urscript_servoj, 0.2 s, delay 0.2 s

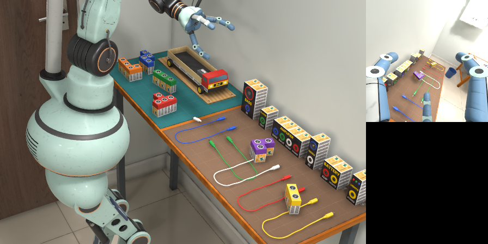R joints -24 9 134 -80 85 -111, 370 -96 349, 30 -93 -22, -95 -26 -16, 129, tips 0 -73 147, 63 36 147, -63 36 147. Torso joints 287. Base. Camera -560 -1417 1104, 44 70 -56, 86 -50 4
servoj([-0.4210, 0.1557, 2.3341, -1.3880, 1.4778, -1.9335])
rq_move(23)
set_thumb([0.000, -0.073, 0.147])
set_index([0.063, 0.036, 0.147])
set_middle([-0.063, 0.036, 0.147])
set_torso([0.287])
set_base([0.000, 0.000, 0.0000])

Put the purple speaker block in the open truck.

servoj([-0.1533, 0.2481, 2.1620, -1.0293, 1.3277, -2.0782])
rq_move(53)
set_thumb([0.000, -0.065, 0.148])
set_index([0.052, 0.030, 0.147])
set_middle([-0.052, 0.030, 0.147])
